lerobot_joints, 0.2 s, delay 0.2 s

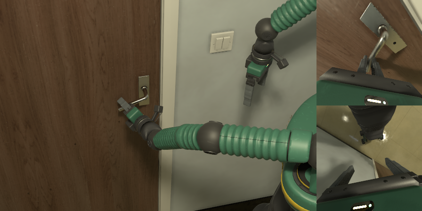R joints -6 11 12 129 -4 40 21, 365 -98 1138, 0 0 -100, 0 100 0, 110. L joints 12 99 33 47 122 37 -58, 811 63 986, 88 -45 -15, -33 -35 -88, 16. Torso joints 815. Camera 7 1131 2286, 37 -61 -70, -85 -52 1
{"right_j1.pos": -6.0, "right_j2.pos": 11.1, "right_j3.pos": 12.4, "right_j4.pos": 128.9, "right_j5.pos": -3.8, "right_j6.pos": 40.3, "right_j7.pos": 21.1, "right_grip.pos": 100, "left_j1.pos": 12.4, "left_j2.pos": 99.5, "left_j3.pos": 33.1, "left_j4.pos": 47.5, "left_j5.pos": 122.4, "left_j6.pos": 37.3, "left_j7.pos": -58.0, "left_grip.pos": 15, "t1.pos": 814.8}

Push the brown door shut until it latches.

{"right_j1.pos": -5.7, "right_j2.pos": 11.6, "right_j3.pos": 12.3, "right_j4.pos": 128.3, "right_j5.pos": -3.7, "right_j6.pos": 40.5, "right_j7.pos": 20.6, "right_grip.pos": 100, "left_j1.pos": 10.8, "left_j2.pos": 100.3, "left_j3.pos": 31.5, "left_j4.pos": 45.5, "left_j5.pos": 126.8, "left_j6.pos": 42.7, "left_j7.pos": -76.7, "left_grip.pos": 1, "t1.pos": 814.4}
